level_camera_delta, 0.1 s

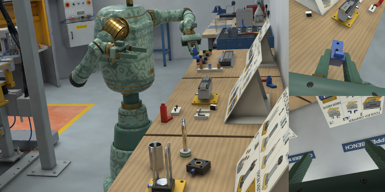R -50 321 1781, 93 13 -34, 34 -4 94, 110. L 251 428 2260, 10 62 -77, -99 0 -13, 25. Base. Camera 610, -2 28 96, 100 9 0

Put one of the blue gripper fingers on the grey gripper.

R500500500 L500500500500500500490 B501498499
